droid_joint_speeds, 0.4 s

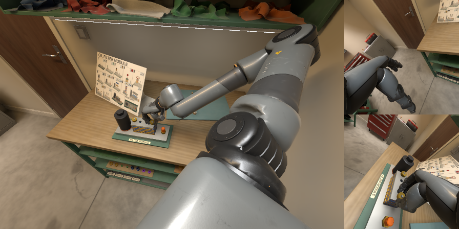R joints 46 108 -83 138 31 -25 64, 452 -294 116, -1 0 -100, 95 30 -1, 15, tips 17 31 123, 25 61 124, 6 64 124, -13 40 59. L joints 19 47 -7 128 39 -96 36, 542 272 255, 0 0 -100, -100 0 0, 96, tips 17 13 122, 29 -106 123, 6 -107 125, -18 -107 121. Torso joints 734. Base. Head -48 48. Camera 103 -59 627, 45 -50 -74, -74 -67 0

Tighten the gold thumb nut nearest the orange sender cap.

[0.41, -0.41, -0.30, 0.19, -0.15, -1.62, 1.73, 1.00, -0.001, -0.008, 0.002, 0.000, 0.003, 0.000, 0.000, 0.003, 0.001, 0.000, 0.002, -0.004, 0.02, 0.00, 0.00, 0.00, 0.01, -0.02, 0.00, 0.00, 0.000, 0.000, 0.000, 0.000, 0.000, 0.000, 0.000, 0.000, 0.000, 0.000, 0.000, 0.000, -0.007, 0.000, 0.000, 0.000, 0.00, 0.00]
